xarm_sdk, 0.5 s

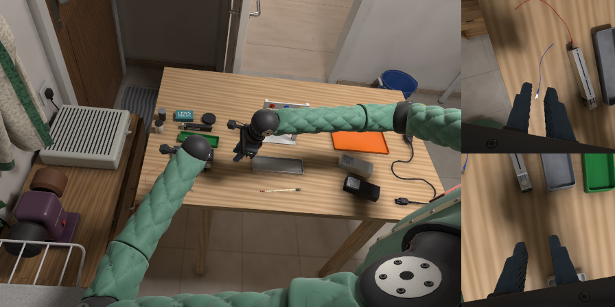R 709 -41 103, 27 19 -95, 78 -61 10, 27. L 734 174 118, 31 0 -95, 39 -91 13, 17. Camera 172 544 1084, 44 -45 -78, -61 -78 11
right.set_servo_cartesian([708.8, -41.4, 102.7, 174.0, -18.1, 53.9])
right.set_gripper_position(210)
left.set_servo_cartesian([733.8, 174.2, 117.8, 172.4, -16.5, 25.3])
left.set_gripper_position(129)

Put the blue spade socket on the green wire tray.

right.set_servo_cartesian([648.6, -115.1, 154.0, 168.9, -16.2, 50.3])
left.set_servo_cartesian([720.9, 142.8, 68.2, 178.4, -15.4, 21.4])
